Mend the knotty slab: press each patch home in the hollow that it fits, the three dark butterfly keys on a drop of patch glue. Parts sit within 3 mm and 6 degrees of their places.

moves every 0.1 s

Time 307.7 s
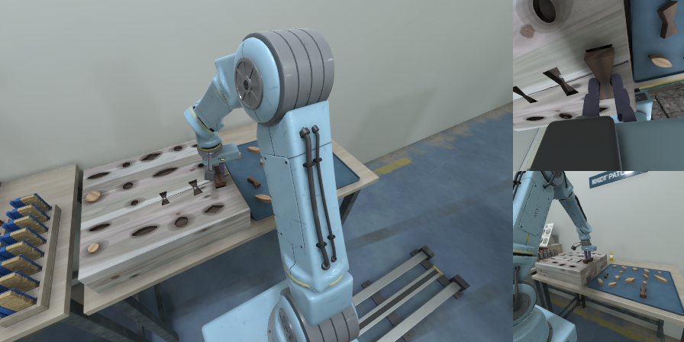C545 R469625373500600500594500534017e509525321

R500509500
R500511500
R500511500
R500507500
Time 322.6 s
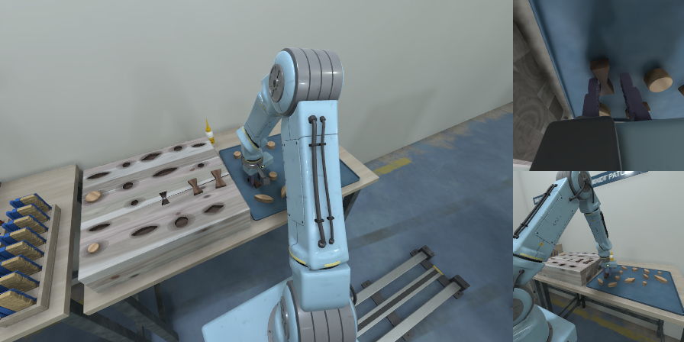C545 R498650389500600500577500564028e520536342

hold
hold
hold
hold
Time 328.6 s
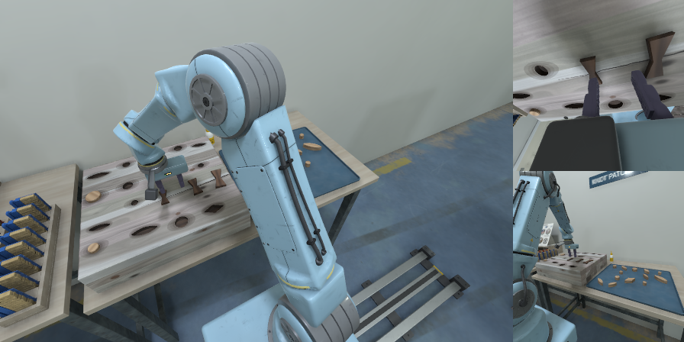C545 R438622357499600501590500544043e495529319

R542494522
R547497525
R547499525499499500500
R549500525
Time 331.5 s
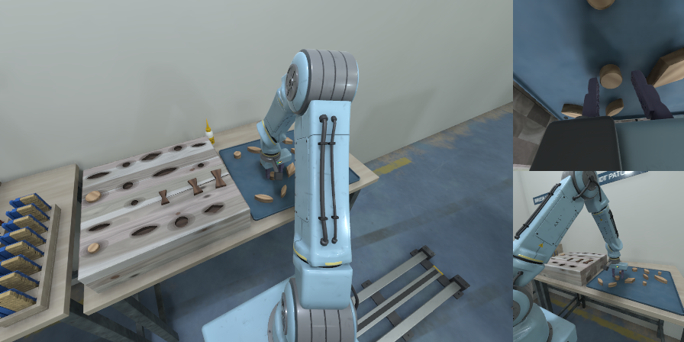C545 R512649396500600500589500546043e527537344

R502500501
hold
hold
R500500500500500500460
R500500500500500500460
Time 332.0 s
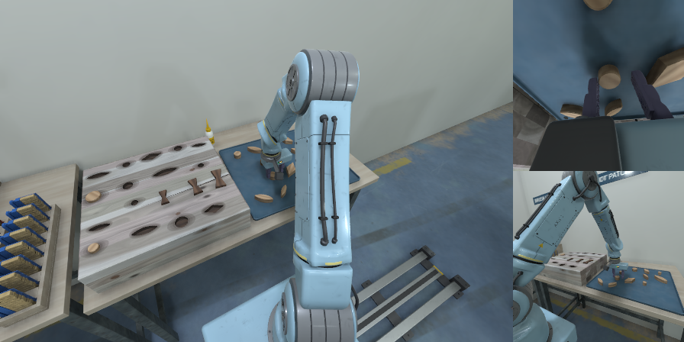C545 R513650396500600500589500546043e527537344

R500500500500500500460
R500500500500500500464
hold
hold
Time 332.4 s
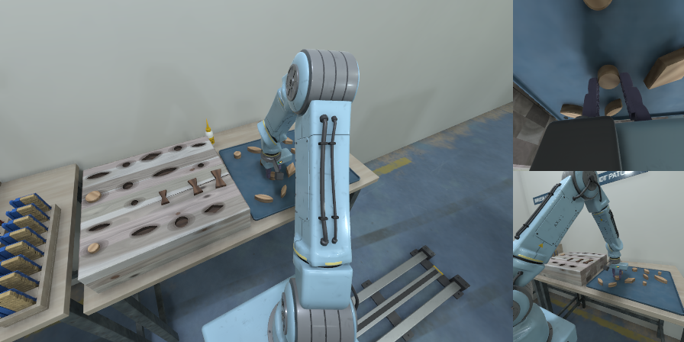C545 R513649396500600500589500546028e527537344

hold
hold
R500494500
R500487500
R497475499
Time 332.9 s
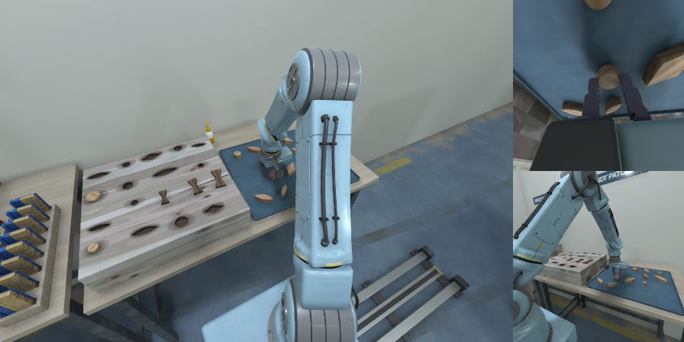C545 R513647396500600500589500546028e528536342

R492466498
R482461495
R472461493
R464464491
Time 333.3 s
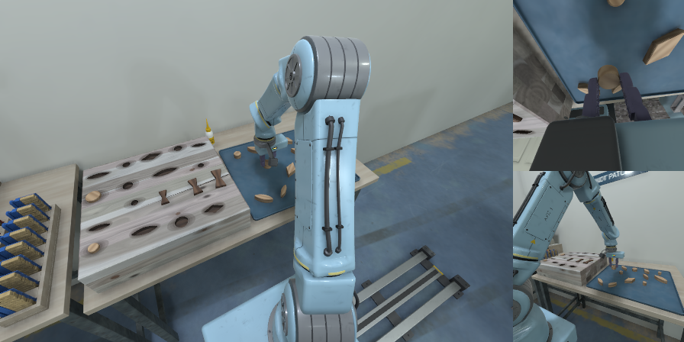C545 R506631394500600501589499546028e525530333

R460467489499500501500
R457474488
R454480488
R451488488
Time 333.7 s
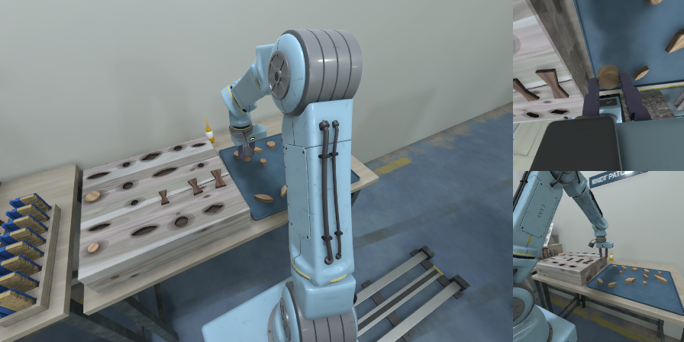C545 R490620390500600500589500546028e518526326

R450494487
R449498486
R449501486
R449502487
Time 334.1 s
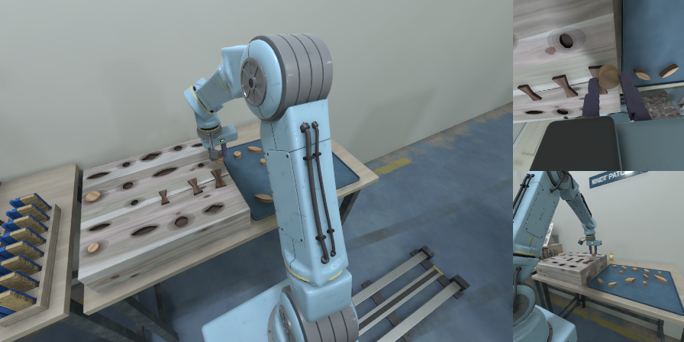C545 R465617383500600500589500546028e509528326

R448502486
R448501486
R450501487
R449502487
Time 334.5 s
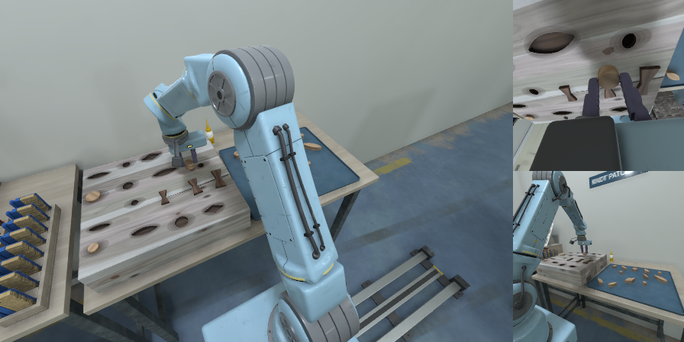C545 R443618377500600500589500546028e497532328

R448502486
R450502486e472516505
R450501486
R450502487
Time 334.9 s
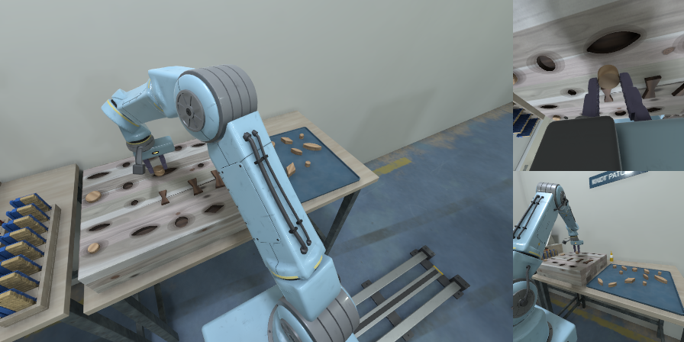C545 R421619371500600500589500546028e484539329

R451502486
R457502488
R466501491
R478501495
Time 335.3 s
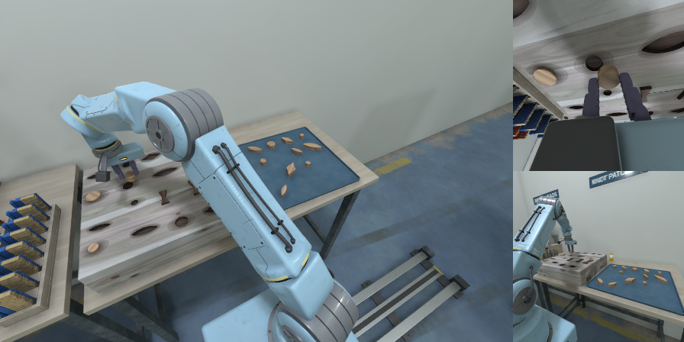C545 R404619367500600500589500546028e471548329

R487500497
R494500498
hold
R499500500
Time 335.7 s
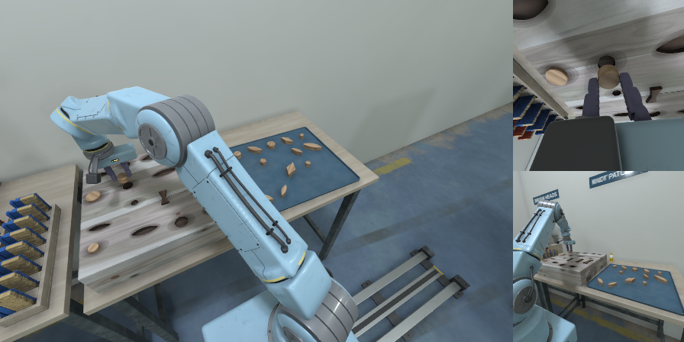C545 R399619365500600500589500546028e469550328

hold
R500500500
R501501500501500500500
R500506501507500503500
R500512500512500505500
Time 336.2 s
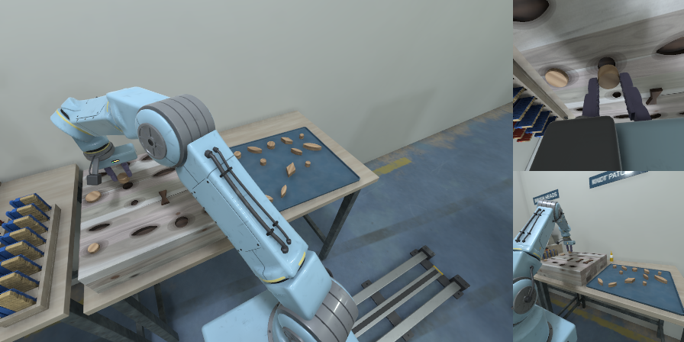C545 R399620366499600502589500546028e469549327

R500513499510500505500
R500510500506500503500
R501508500
R501505499
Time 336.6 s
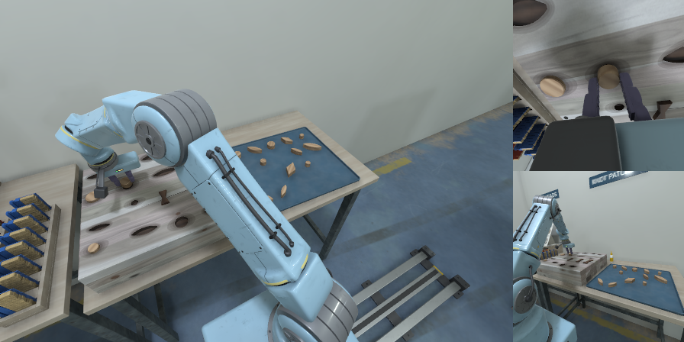C545 R399625365493599515589499546028e470546325

R500503499
R500502498498500499500
R500502499493500496500
R500504501488500494500
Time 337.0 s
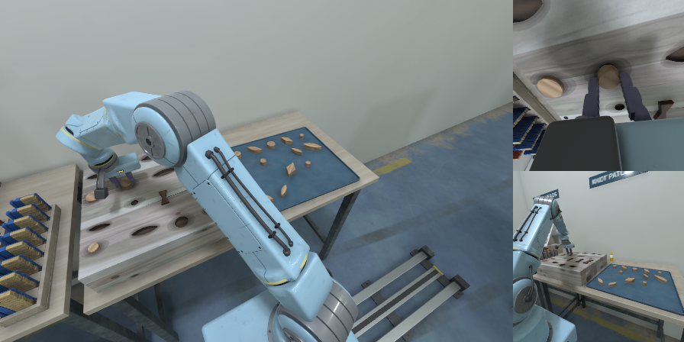C545 R399626365496599510589499546028e469548326

R500508501490500496500
R500510501495500498500
R500507500
hold
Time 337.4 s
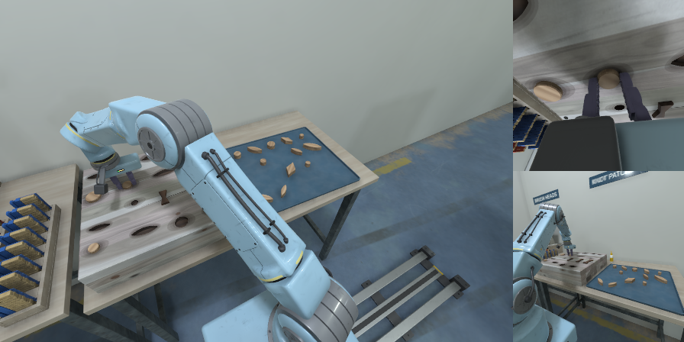C545 R399629365500600501589499546028e467553330

hold
R500502500
R500500500500500500513
hold
hold
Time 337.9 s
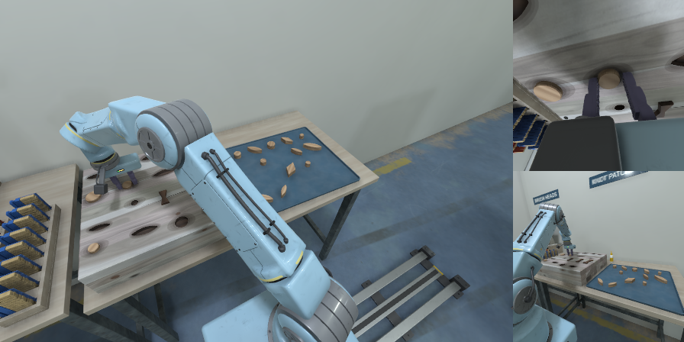C545 R399629365501600501589499546032e467553329

hold
hold
R499499500
R498499499
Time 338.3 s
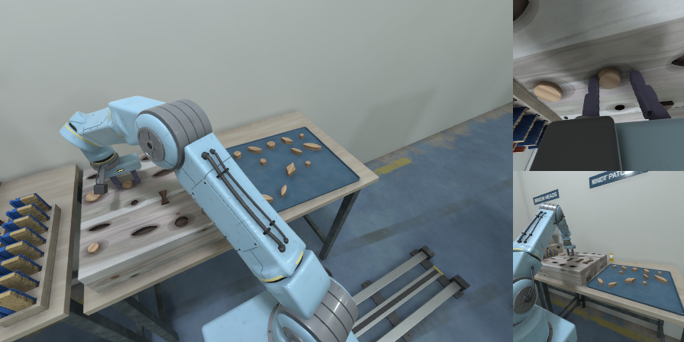C545 R398629365500600501589499546041e467553329

hold
R499500499
hold
hold
R500494500
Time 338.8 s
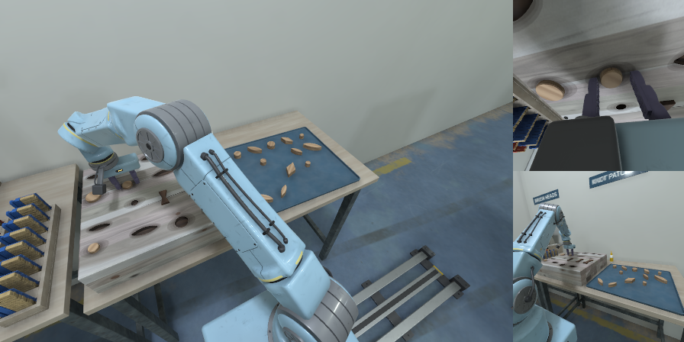C545 R398629365500600501589499546041e467553329

R502488501
R509484506
R518485513500501500507
R530488521500502500500
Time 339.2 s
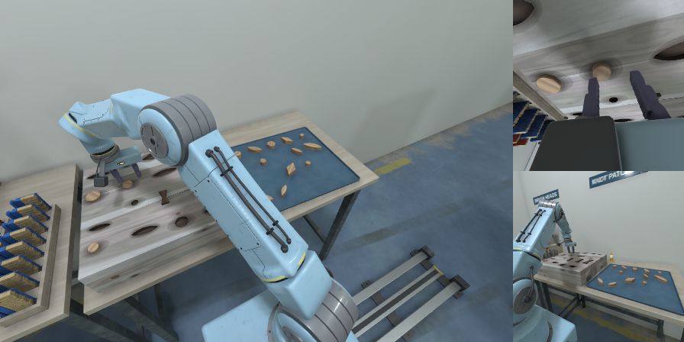C545 R402623368500600501589499546041e470549329

R539494526500502500500
R543497530499504500500
R544499531499505500500
R544500531500506500500
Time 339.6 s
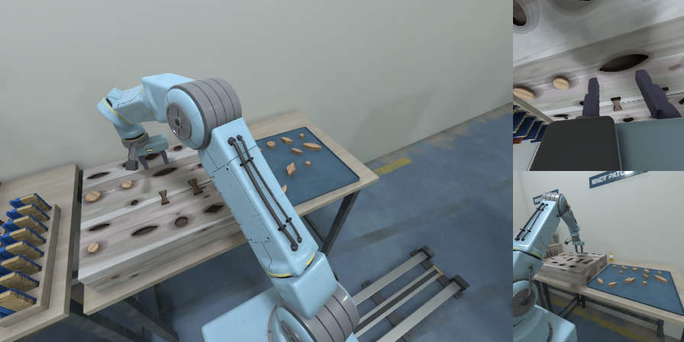C545 R417621378500600500591500542048e481544333

R544500530500507500500e525494512
R544500531500507500500e525496512
R544500531500507500500e523497512
R543500530500507500500
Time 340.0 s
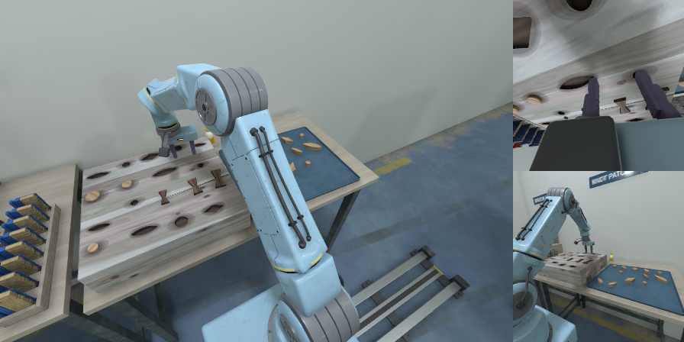C545 R438621393500600500595500531048e492542338

R544500531500508500500
R544500531500507499500
R543500530500507499500
R543502530500507500500
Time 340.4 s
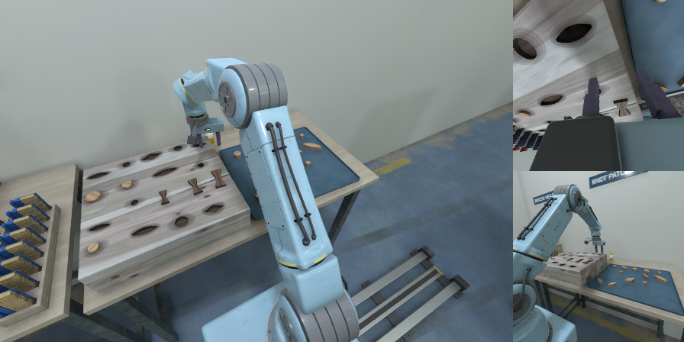C545 R455621405500600500598500522048e500542343

R542504530500507500500
R542507529500507500500
R543511529500507500500
R542515529500507500500
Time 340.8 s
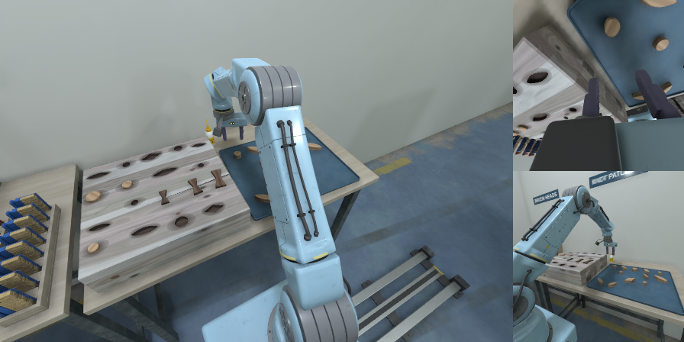C545 R476624420500600500600500510048e508546350

R540519528500507500500
R540520528500507500500
R540520528500506500500
R539520527500505500500
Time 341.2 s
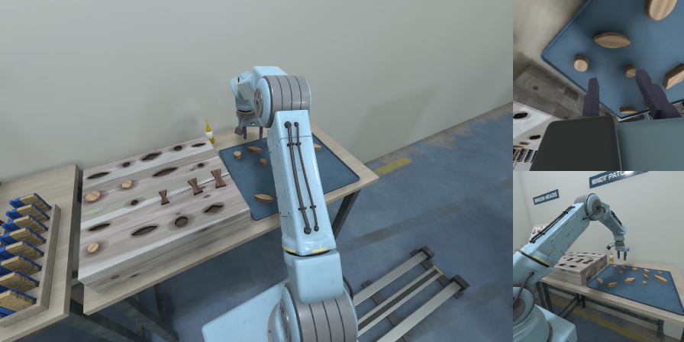C545 R491631430500600499600500501048e514554359

R539520526501504500500
R533517522501502500500
R527514518
R519510513
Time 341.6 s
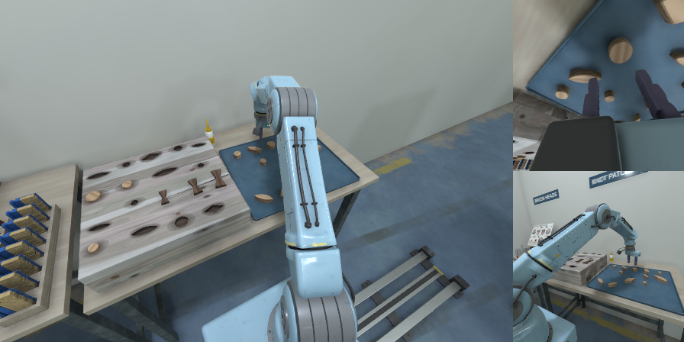C545 R507639441500600500600500496048e521563366

R511506507
R505502503
R501501501
hold
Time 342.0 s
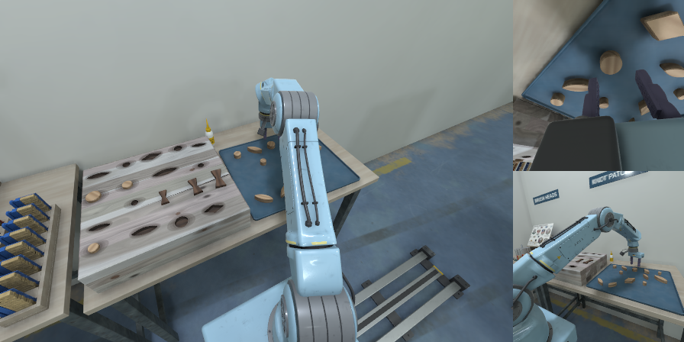C545 R511641444500600500600500496048e522565367

hold
R500507501
R500514501
R500517501
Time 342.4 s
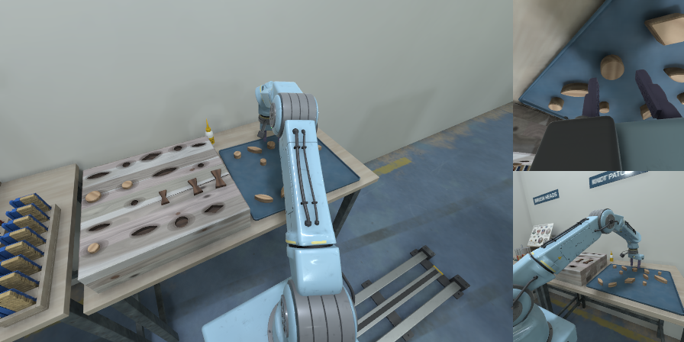C545 R511645444500600500600500496048e522567368

R501515500
R501511500
R501507500
R501503500
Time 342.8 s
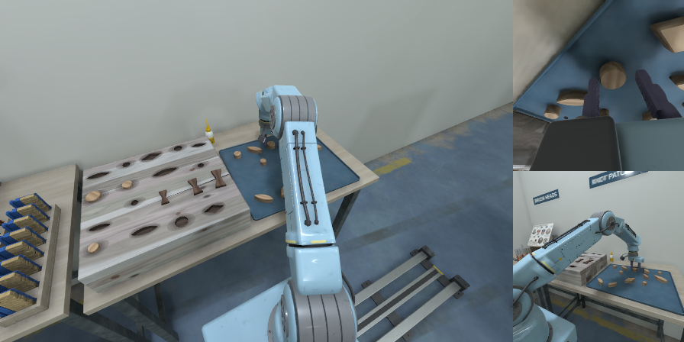C545 R512650444500600500600500496048e522569369

R502501500
R502500500
R501500500500501500460
R500500500500501500460
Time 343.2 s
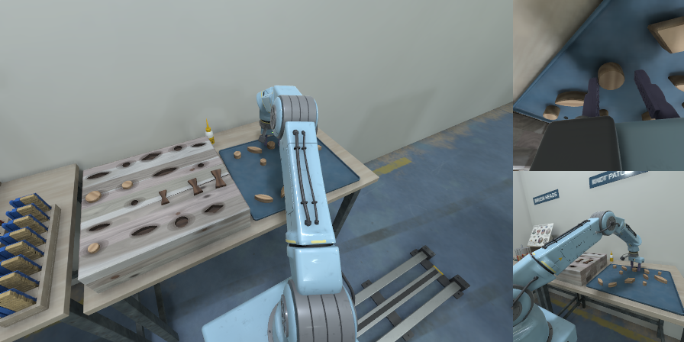C545 R512650444500600500600500495043e523569369

R500500500500500500460
R500500500500499500463
hold
hold
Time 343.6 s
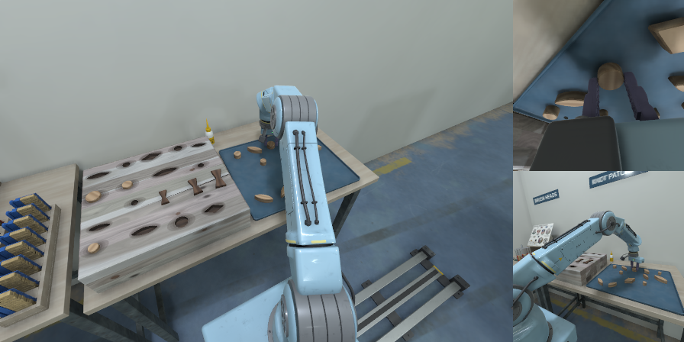C545 R512650444500600500600500496033e523569369

hold
hold
R500493500
R500486500e503494497
R498476497e503488494
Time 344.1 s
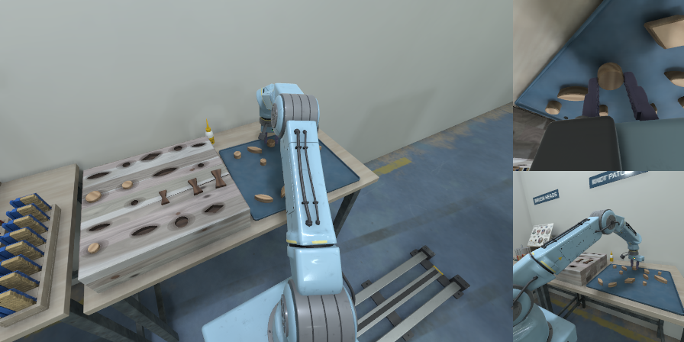C545 R512646444500600500600500496033e523568369

R496470493500501500500
R488467480500502500500
R481471469500503500500
R476475461500506500500
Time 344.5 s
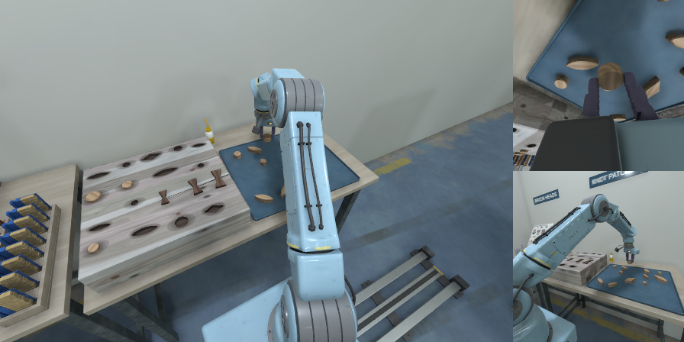C545 R506633434500600501600500492033e522555361

R474479458499508500500
R474480457499510500500
R474480458499512500500
R473480457499512500500
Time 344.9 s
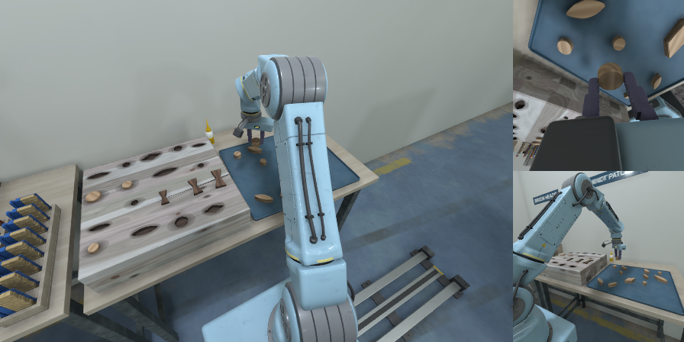C545 R496625418500600500598500478033e516541346

R472481456500512500500
R473485456500512500500
R472488455499512500500
R472493455499512500500
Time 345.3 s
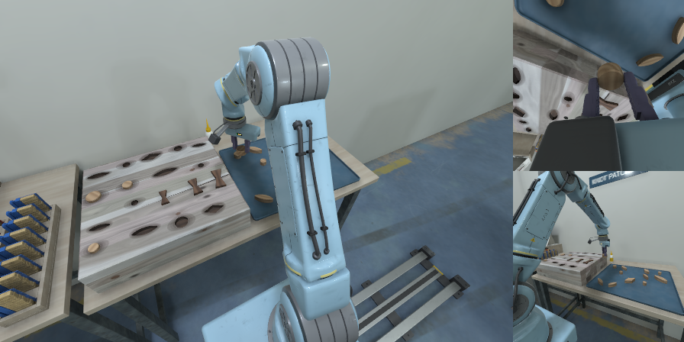C545 R483618396500600500591500459033e511530331

R471497454499512500500
R472500454500512500500
R472501454500512501500
R472501452499512501500
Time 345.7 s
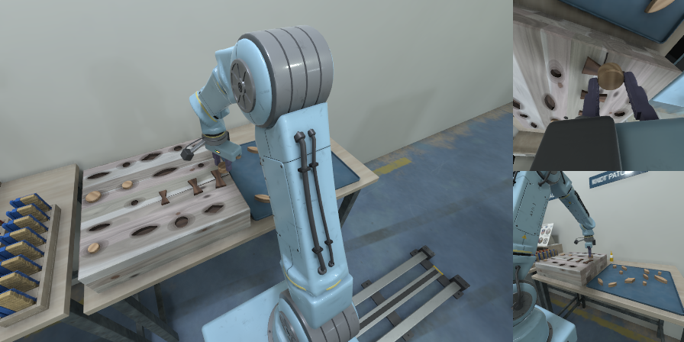C545 R473618378500600501583500445033e508524318

R472502453499511500500
R472502454499511500500
R471502453500511500500
R472502454500509500500
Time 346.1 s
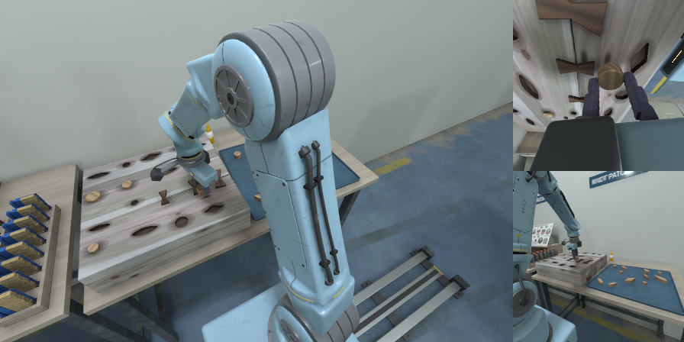C545 R459619355500600500571500430033e505521308

R473501455499507500500
R477501462
R481501468500502500500
R487501478
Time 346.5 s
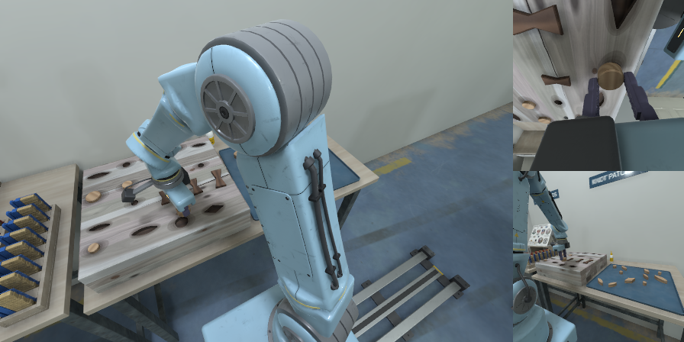C545 R450619340501600500567500426033e503520301

R492500487
R496500494
R499500498
hold
hold
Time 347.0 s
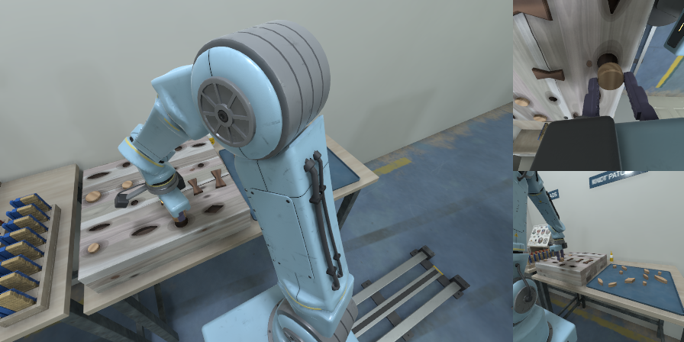C545 R449619337500600500567500426033e502520300

R500507500504500495500
R500514501509500491500
R499515500508500492500
R500511500504500495500e490504504
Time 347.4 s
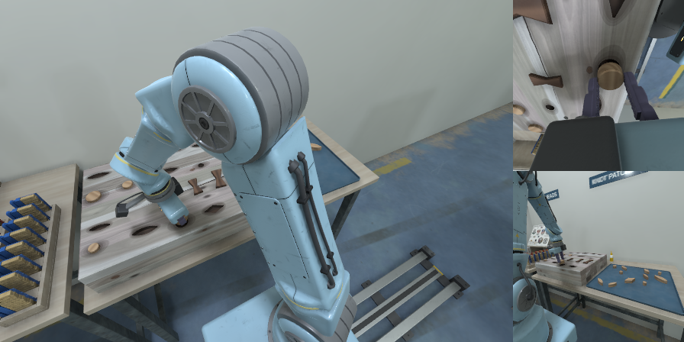C545 R449624338509599509567500426033e497521300

R500507500502500498500e495503505
R499505500
R499503499
R499502499498500502500
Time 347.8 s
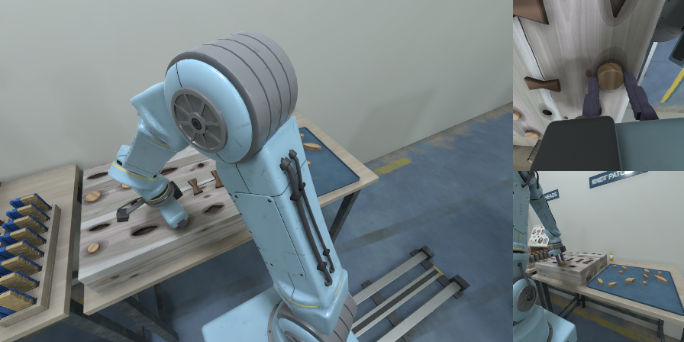C545 R448626337511599511567500426033e496522301

R500502499494500506500
R501503501491500510500
R501507501493500508500
R501510501
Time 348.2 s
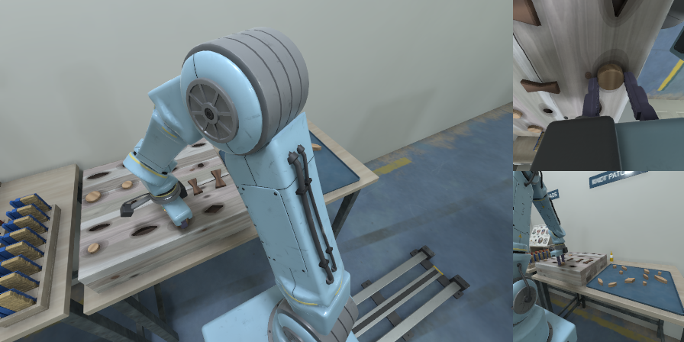C545 R448628337501600501567500426033e498522304

R500508500499500501500
hold
hold
R500502500
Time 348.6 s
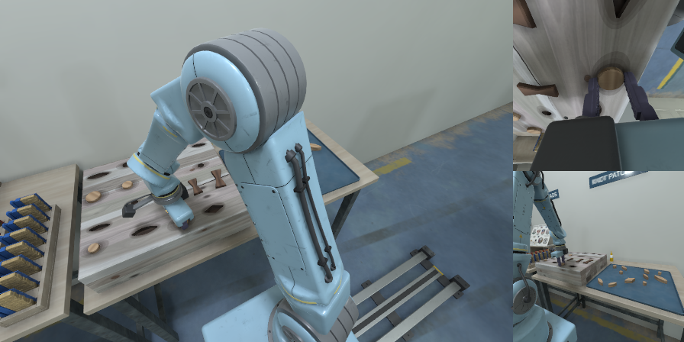C545 R448629337500600500567500426033e498522305

R500500500500500500513
hold
hold
hold
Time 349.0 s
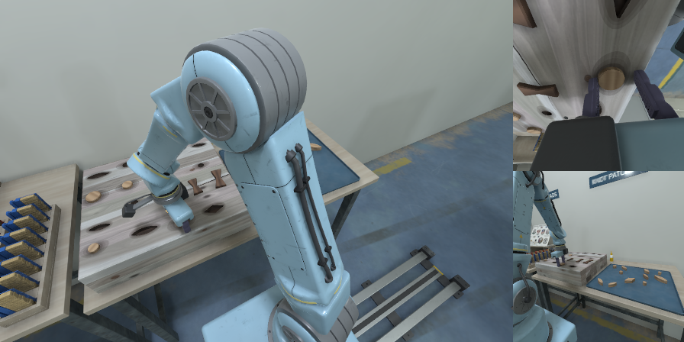C545 R448629337500600500567500426046e498522305

R500500500
R499499501
R498499502
hold
R500500501
hold
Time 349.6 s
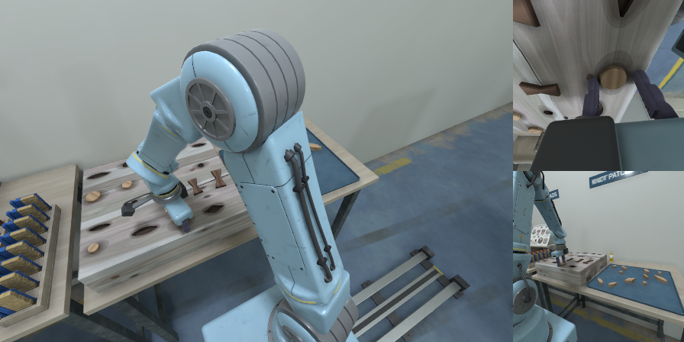C545 R448629338500600500567500426046e498523306

hold
R500494500
R501488501
R508484505
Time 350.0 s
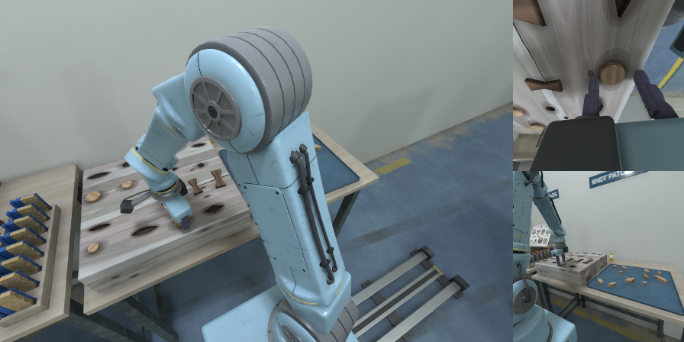C545 R449625339500600500567500426046e499522305

R518484511500502500488
R530488518500507500500
R539493524500513500500
R543497527500517500500
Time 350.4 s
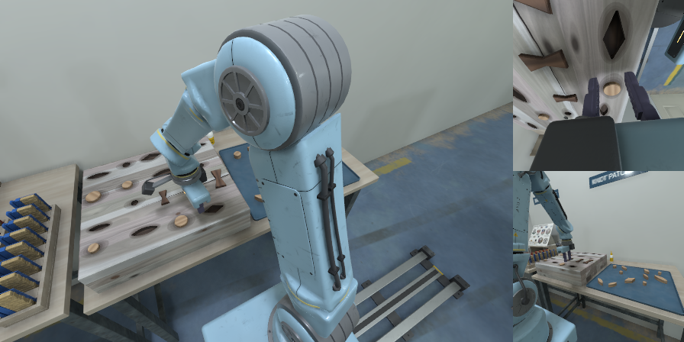C545 R460621345500600500559500420034e507519302

R546499528500521500500
R546500527500523500500
R546500527500523500500
R545500527500522500500
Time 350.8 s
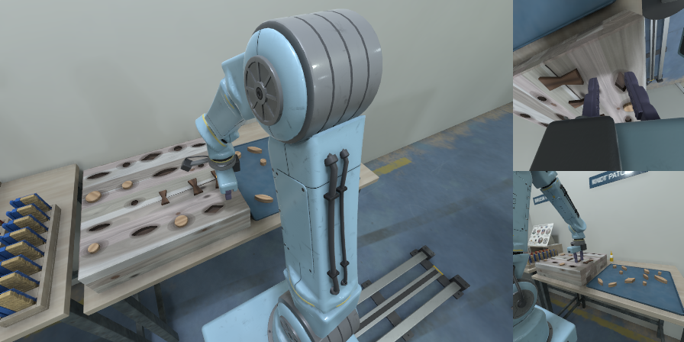C545 R482621359499600500526500403034e513518303

R544502527500522499500
R542507525500521499500
R541514524500521500500
R535524520500519500500
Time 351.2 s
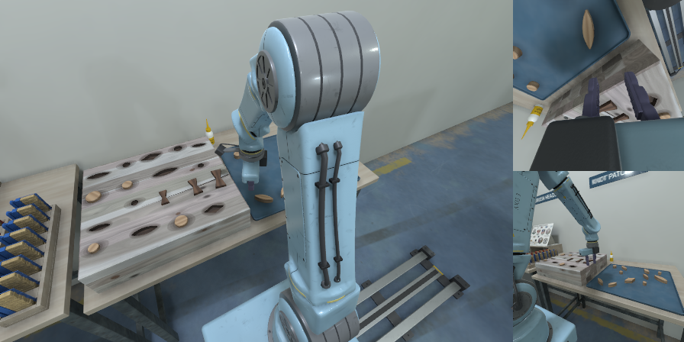C545 R500625370500600500494500400034e515520309

R529533516500517499500
R520534511500511500500
R513531507501506500500
R507522504
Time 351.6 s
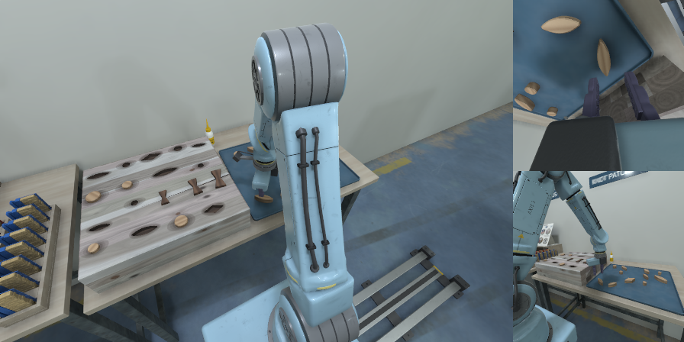C545 R507638373500600500480500402034e513525321

R503514502
R502506501500500500500
hold
hold
hold
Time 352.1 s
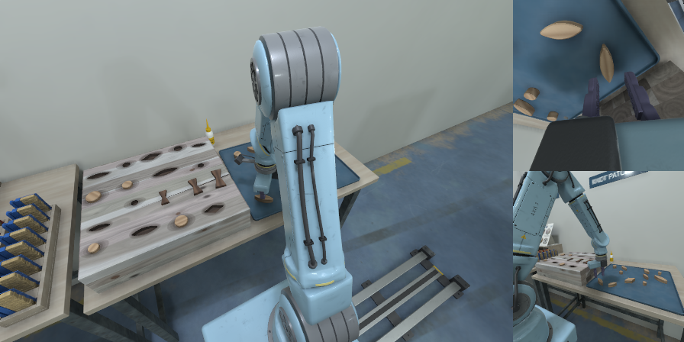C545 R508641374500600500479500402034e513526324

R499507500
R499514500
R499517500
R500515500
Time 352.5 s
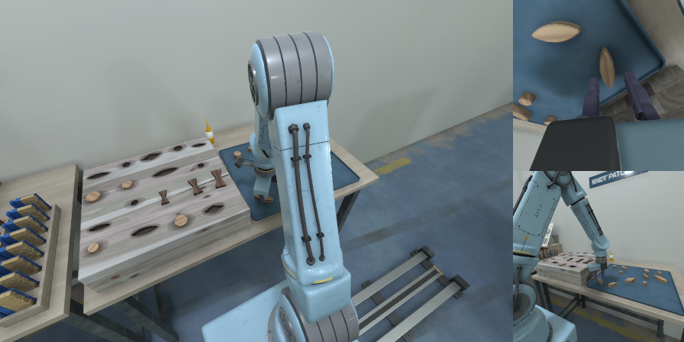C545 R508645374500600500480500402034e512528328

R500511500
R500507499
R500503498
R499501498
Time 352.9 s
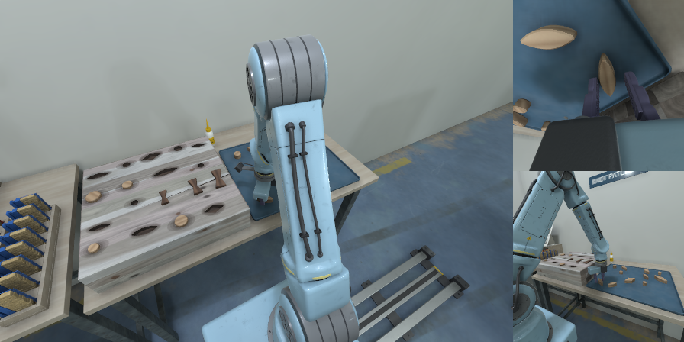C545 R508650374500600500480500402034e511530330

R499500498
hold
hold
R500500500500500500466
